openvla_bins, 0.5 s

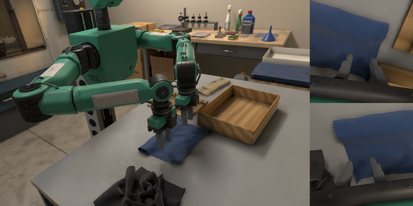R 35 138 710, 9 89 45, 57 -42 71, 38. L 134 68 823, 10 89 45, 57 -42 70, 39. Base. Camera 514, -6 -88 -48

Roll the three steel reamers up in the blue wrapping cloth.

94 116 148 132 125 134 89 97 117 146 132 125 133 90 128 128 128
